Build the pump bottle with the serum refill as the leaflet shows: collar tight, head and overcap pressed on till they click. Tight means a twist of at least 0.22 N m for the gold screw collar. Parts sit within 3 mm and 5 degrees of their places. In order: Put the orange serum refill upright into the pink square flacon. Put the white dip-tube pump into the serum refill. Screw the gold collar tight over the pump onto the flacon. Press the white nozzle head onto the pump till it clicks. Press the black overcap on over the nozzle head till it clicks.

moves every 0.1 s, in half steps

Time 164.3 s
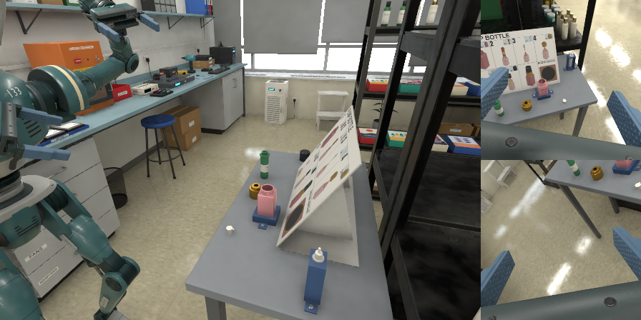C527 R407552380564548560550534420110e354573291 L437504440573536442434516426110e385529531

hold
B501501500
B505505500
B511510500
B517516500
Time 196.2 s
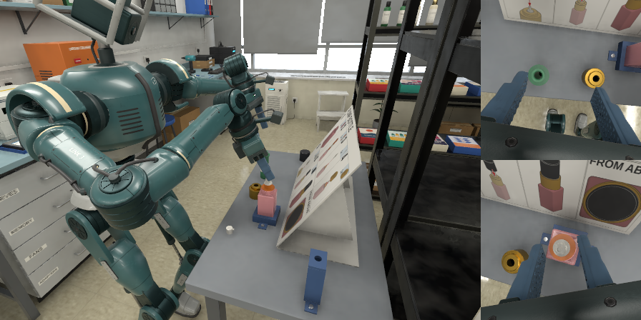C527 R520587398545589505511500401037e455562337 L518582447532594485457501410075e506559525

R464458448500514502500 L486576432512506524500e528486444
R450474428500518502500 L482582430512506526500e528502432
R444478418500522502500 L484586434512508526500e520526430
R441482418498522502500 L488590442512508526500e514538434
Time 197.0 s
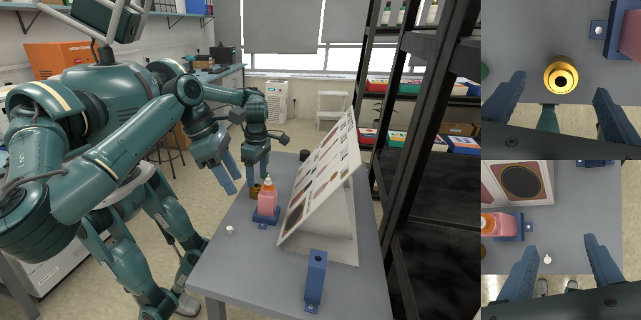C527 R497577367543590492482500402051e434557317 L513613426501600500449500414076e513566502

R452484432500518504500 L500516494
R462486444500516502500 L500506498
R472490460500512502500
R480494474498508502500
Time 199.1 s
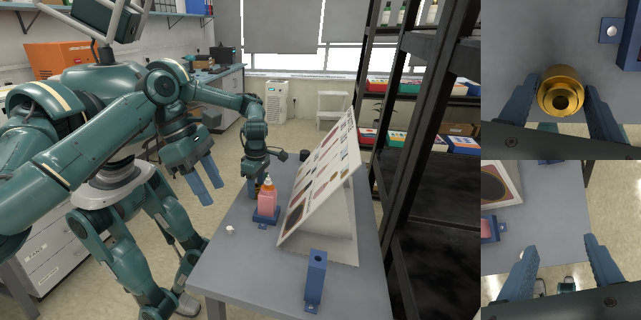C527 R488574355540591487471500404051e421555311 L512625427500600500449500414046e511572502

L500500500500500500460
L500500500500500500490
L500500500500500500490
L500500500500500500490
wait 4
L500484500500498500500
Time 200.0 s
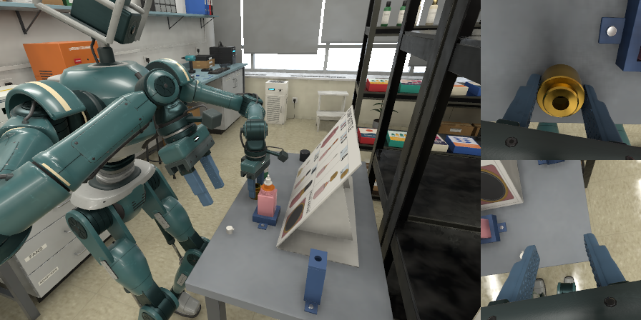C527 R488574355540591487471500404051e421555311 L512625427500600500449500414045e511572502

L500464498500496500500
L498442492500488500500
L496432484500480500500
L494428476500472500500e514466468
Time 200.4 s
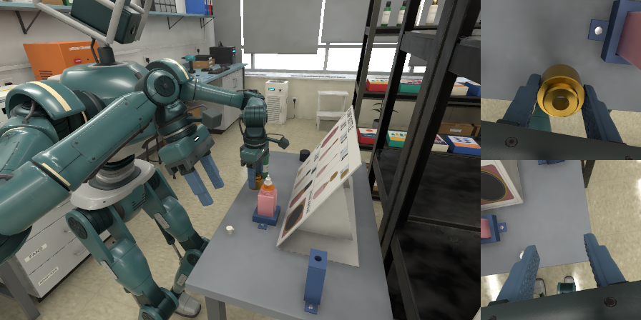C527 R488574355540591487471500404051e421555311 L512613424501600500458500409045e512568500

L494430470500468500500e516452466
L496438466500466500500e516444464
L498444466500464500500e512444462
L498448462500464500500e508454458
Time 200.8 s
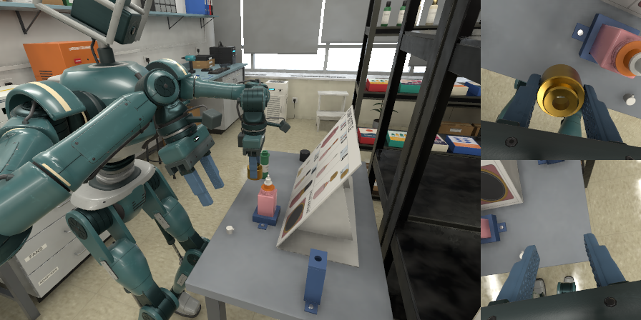C527 R488574355540591487471500404051e421555311 L511600417501600500483500402045e515558493

L496448460500466500500e506450462
L496450460500466500500e504446462
L498450462498466500500e502454462
L502454460498466502500e498458462
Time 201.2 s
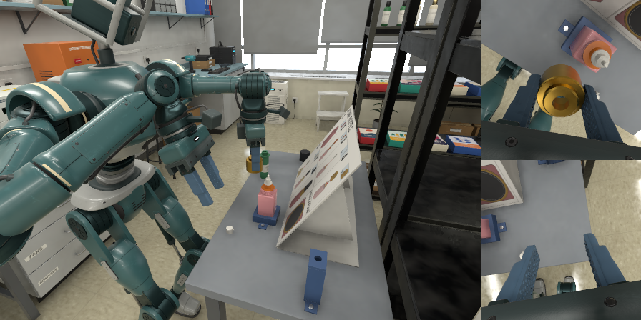C527 R488574355540591487471500404051e421555311 L510589409501600500507500400045e516547484

L504460458500466500500e494454460
L510470458500470500500e494464462
L516482462500476500500e492480464
R502496500 L518488470498482500500e494486470
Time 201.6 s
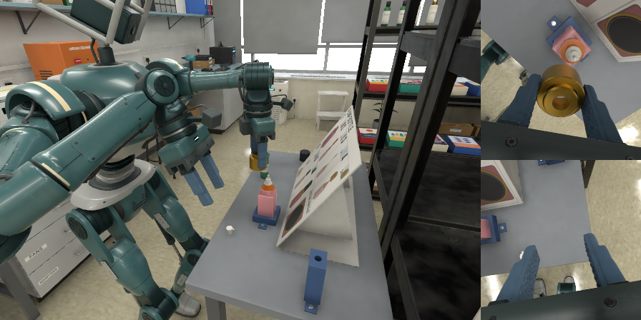C527 R488574355540591487471500404051e421555311 L513584401500600501527501404045e515540476

L514498480498488500500e496496478
L510496488e498496488
Le500502496
hold
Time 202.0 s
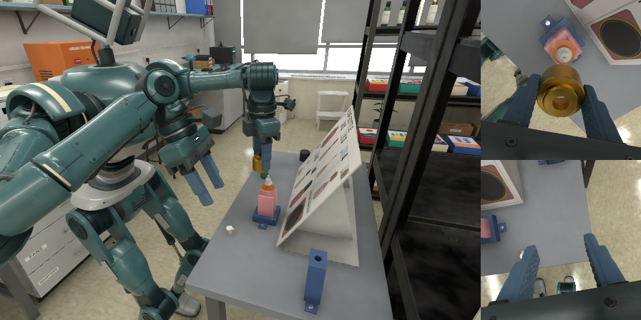C527 R488574355540591487471500404051e421555311 L514583399500600500531500405045e514540473

hold
L512514504
L524528506
L524542508
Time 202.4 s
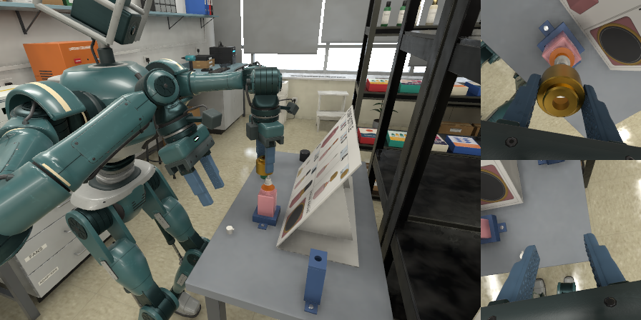C527 R488574355540591487471500404051e421555311 L517587399500600500531500405045e515541474

L518550506
L510550502
L504546500
L500536500
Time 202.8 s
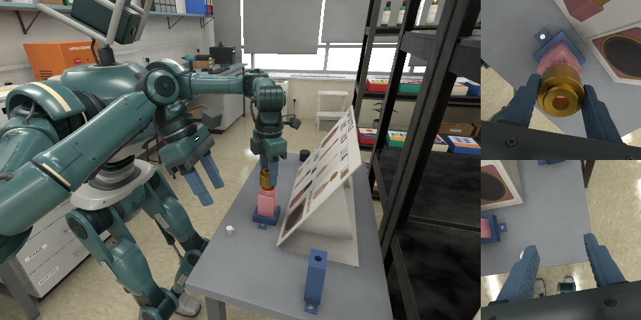C527 R488574355540591487471500404051e421555311 L519597400500600500531500405045e515546475

L500526500
L500518500
L500516500
hold
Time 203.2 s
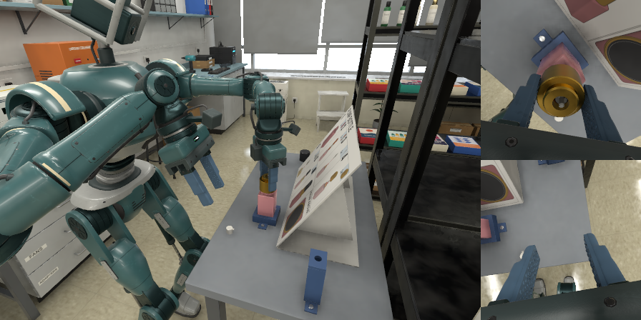C527 R488574355540591487471500404051e421555311 L519601400500600500531500405045e515548476

hold
L502506500500500500500
hold
L502506500500504500500
L502506500500522500500
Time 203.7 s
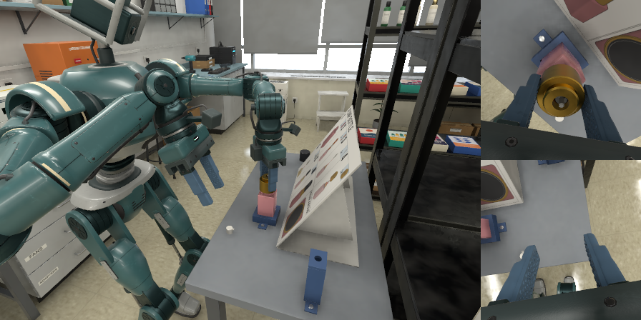C527 R488574355540591487471500404051e421555311 L519601400500600500528500404045e515548475

L502506500500548500500
L502506500500576500500
L502506500500596500500
L502506500500608500500
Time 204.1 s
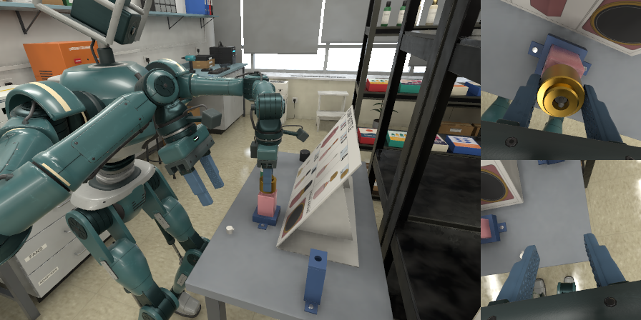C527 R488574355540591487471500404051e421555311 L519601400500600500472500404045e515548475

L502506500500610500500
L502506500500608498500
L502506500502610498500
L502506500502608498500
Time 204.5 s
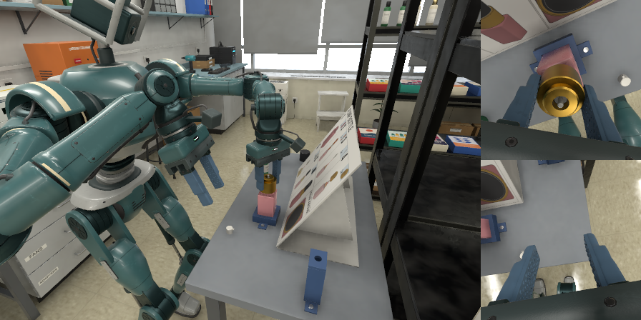C527 R488574355540591487471500404051e421555311 L519601400500600499413500452045e515548476

L502506502502610498500
L502506502502610498500
L502506502502610498500
L502504502502610498500
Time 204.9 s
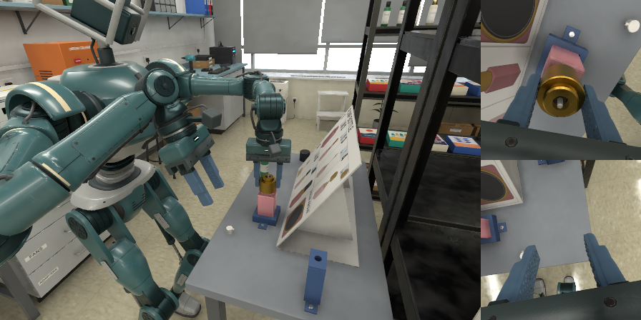C527 R488574355540591487471500404051e421555311 L519601400499600499404499528045e515548476

L502504502502610498500
L504504502502608498500
L504504500500610498500
L504504500500610498500
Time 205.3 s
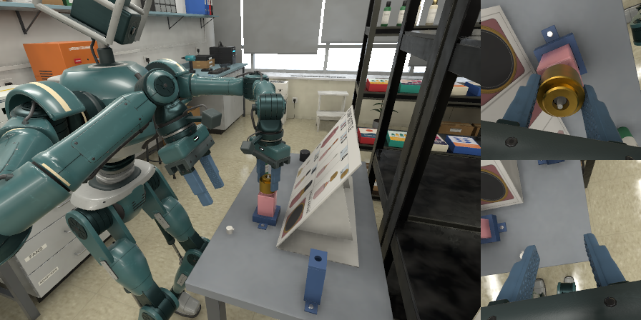C527 R488574355540591487471500404051e421555311 L519601400498600500451500587045e515548476

L504504500500608496500
L504504500500610496500
L504504500500610498500
L504504500500610498500
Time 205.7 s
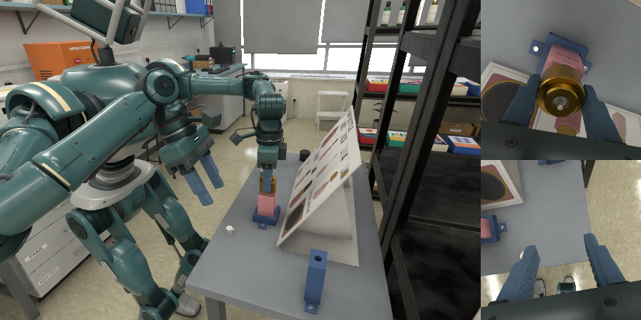C527 R488574355540591487471500404051e421555311 L519601400499600500527500596045e515548475

L504504500500610498500
L504504500500610498500
L504504500500606498500
L504504500500588498500
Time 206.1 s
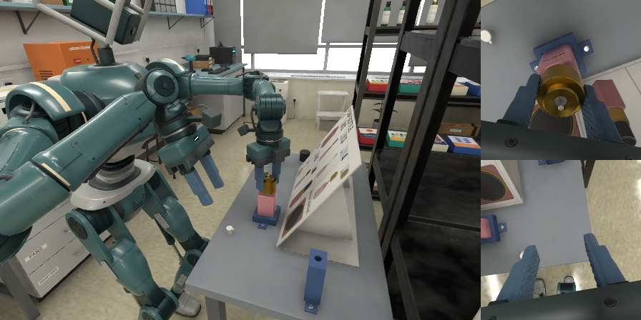C527 R488574355540591487471500404051e421555311 L519601400499600500586501551045e515548475

L504504500500566498500
L504504500500538498500
hold
hold
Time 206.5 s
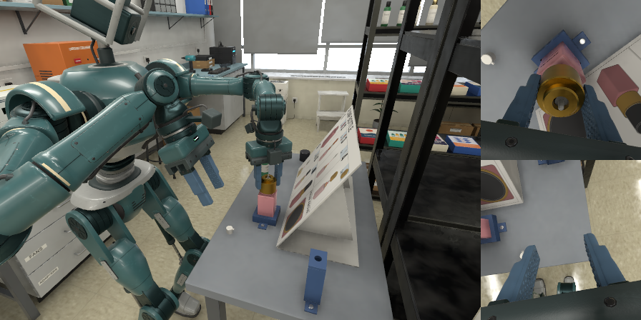C527 R488574355540591487471500404051e421555311 L519601400499600500595501530045e515548475

hold
L500500500500500500500
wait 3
L502500500500500500514
hold
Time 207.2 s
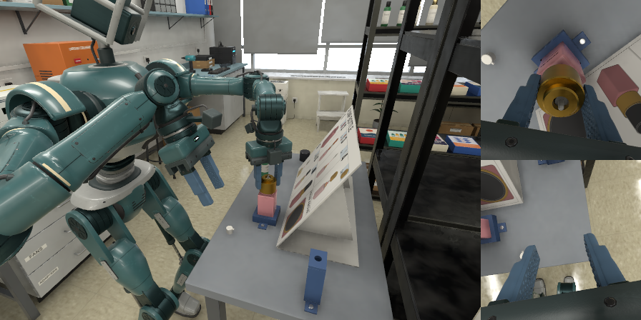C527 R488574355540591487471500404051e421555311 L519601400499600500595501530048e515548476

hold
hold
L500500500500492500500
L500502500500470498500
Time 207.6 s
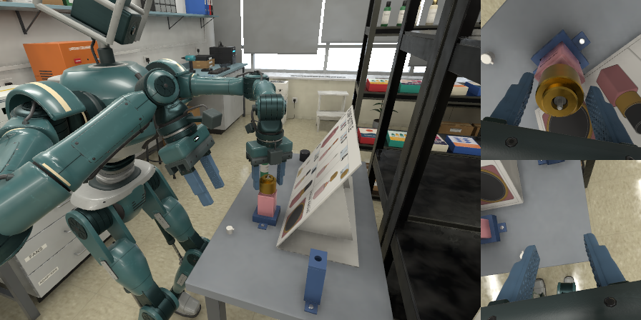C527 R488574355540591487471500404051e421555311 L519601400499600500595501532059e515548476

L500504498500442498500
L500502498500416500500
L500500500500398500500
L500500500498388500500
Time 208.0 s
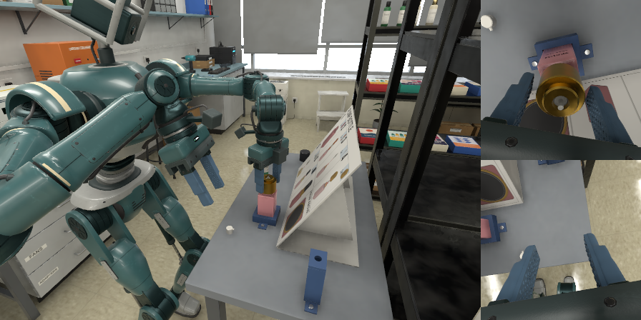C527 R488574355540591487471500404051e421555311 L519602400500600501564500577059e515548475

L500500500498388500500
L500500500498390500500
L500500500500390502500
L500500500500388502500
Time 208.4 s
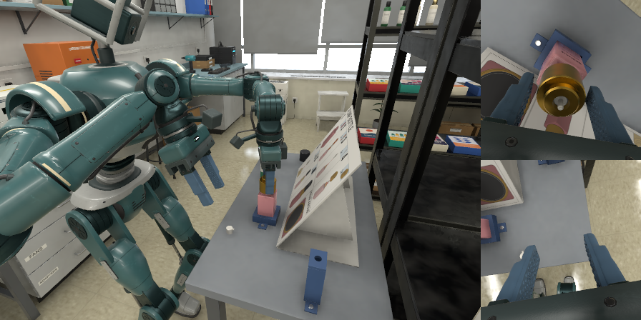C527 R488574355540591487471500404051e421555311 L519601400500600500489500599059e515548476

L500500500498388500500
L500500500498388500500
L500500500500388500500
L500500500500388500500
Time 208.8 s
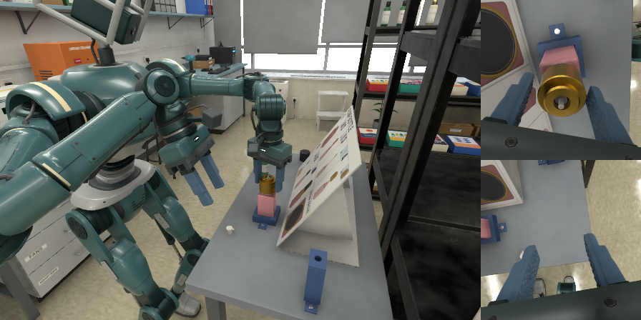C527 R488574355540591487471500404051e421555311 L519601400500600500420500560059e515549476

L500500500500390500500
L500500500498388500500
L500500500498388500500
L500500500500390500500
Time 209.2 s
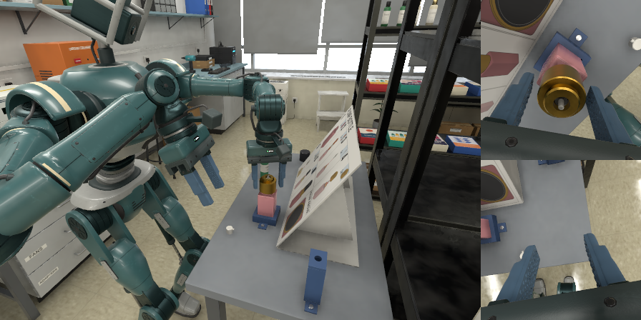C527 R488574355540591487471500404051e421555311 L519601400500600499401500484059e515549476

L500500500500390500500
L500500500500390500500
L500500500498388500500
L500500500498388500500
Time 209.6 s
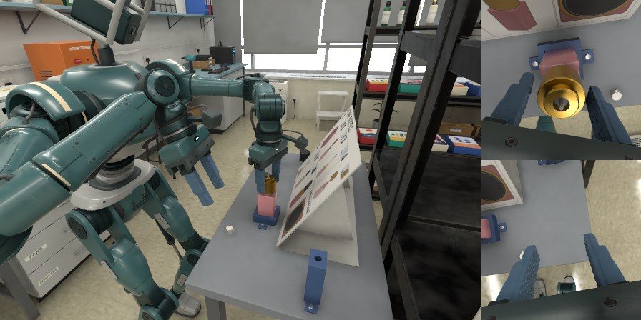C527 R488574355540591487471500404051e421555311 L519601400500600500443500418059e515550475

L500500500500388500500
L500500500500388500500
L500500500500388500500
L500500502498390500500
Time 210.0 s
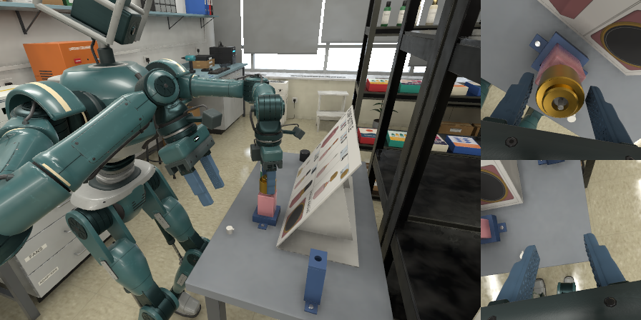C527 R488574355540591487471500404051e421555311 L519601400501600500520500402059e515550475

L500500500498388500500
L500500500498388500500
L500500500500398502500
L500500500500416502500
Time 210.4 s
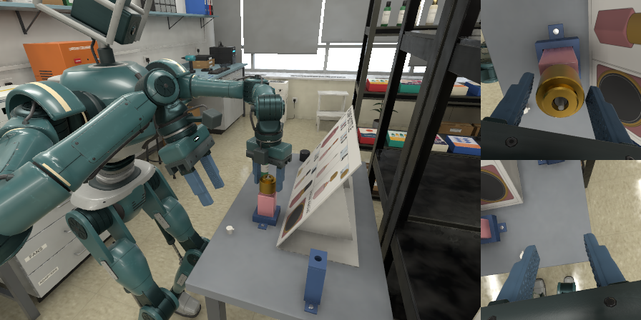C527 R488574355540591487471500404051e421555311 L519601400500600500583500445059e515551475

L500500500500444500500
L500500500500472500500
hold
hold
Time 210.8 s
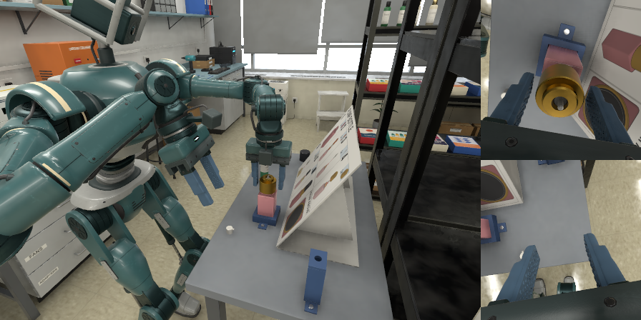C527 R488574355540591487471500404051e421555311 L519601400500600500595500469059e515552475

L500500500500502500460
L500500500500500500460
L500500500500500500460
L502500500500500498460
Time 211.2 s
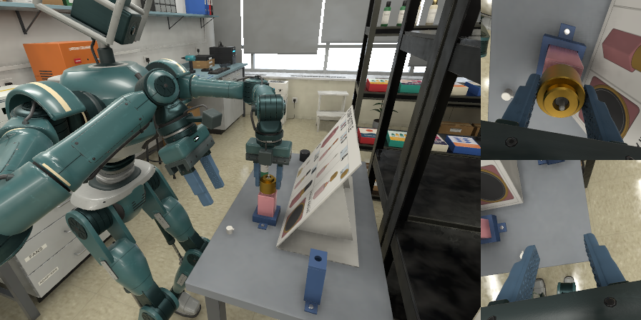C527 R488574355540591487471500404051e421555311 L519601400500600500595501469046e515552475

L502500500500500500490
L502500500500500500490
L502500500500500500490
hold
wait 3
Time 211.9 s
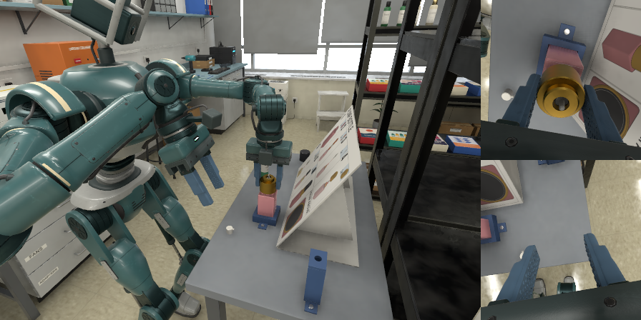C527 R488574355540591487471500404051e421555311 L519601400499600501595501469045e515552475

L500500500500524498500
L500500500500550498500
L502500500500580498500
L502500500500598500500
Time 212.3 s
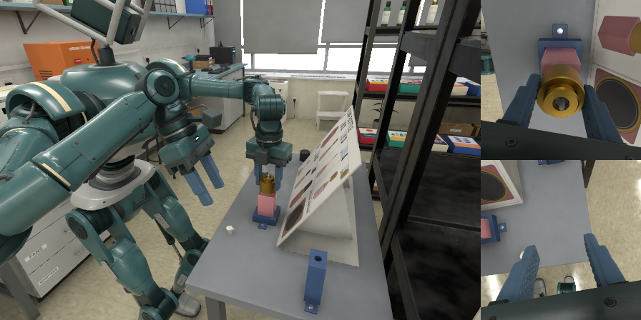C527 R488574355540591487471500404051e421555311 L519601400500600500580500440045e515551475

L502500500502610498500
L502500500502610498500
L500500500500610498500
L500500500500612498500
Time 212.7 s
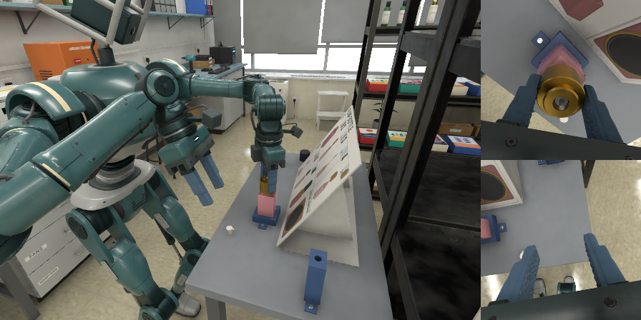C527 R488574355540591487471500404051e421555311 L519601400500600500513500401045e515551475

L500500500500610498500
L502500500502612498500
L502500500502612498500
L502500500502612498500
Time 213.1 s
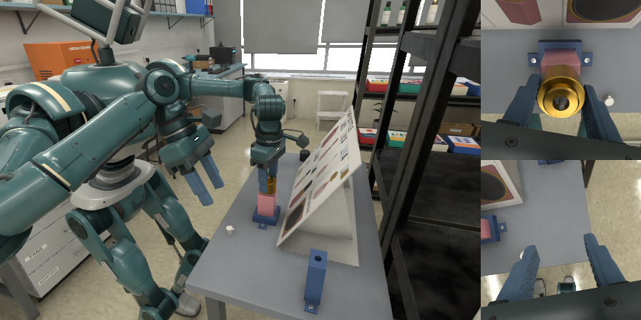C527 R488574355540591487471500404051e421555311 L519602400500600499438499422045e515550476

L502502502502612498500
L502502502502610498500
L502502502502610498500
L502502502502612498500
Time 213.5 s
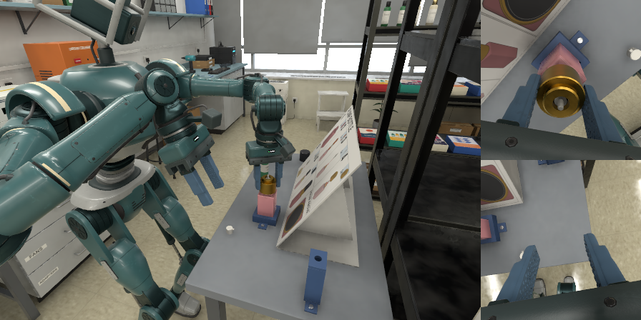C527 R488574355540591487471500404051e421555311 L519602400499600499400499491045e515550476

L504502502502612498500
L504502500500610496500
L504502500500612496500
L504502500500612496500
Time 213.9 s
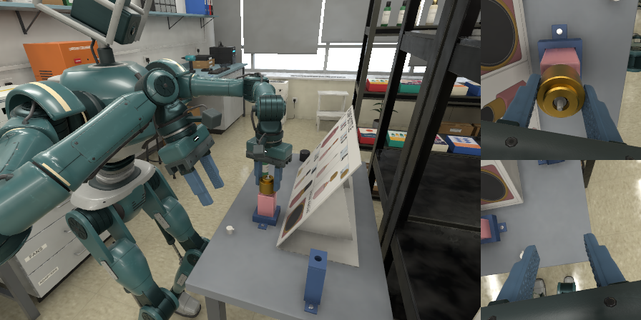C527 R488574355540591487471500404051e421555311 L519602400499600500424499565045e515549476

L504502500500612498500
L502502500500612498500
L502502500500610498500
L502502498500612498500
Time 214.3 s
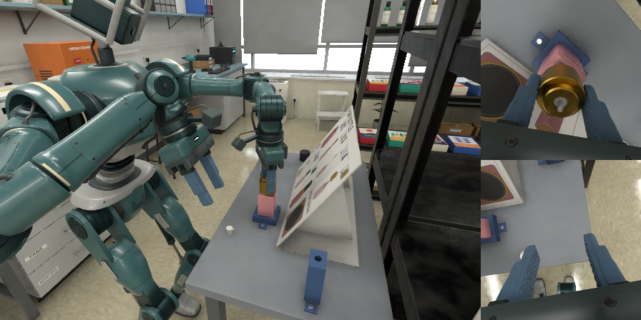C527 R488574355540591487471500404051e421555311 L519602400499600500495500600045e515549476

L502502498500612498500
L502502500500612498500
L502502500500610498500
L502502500500606498500
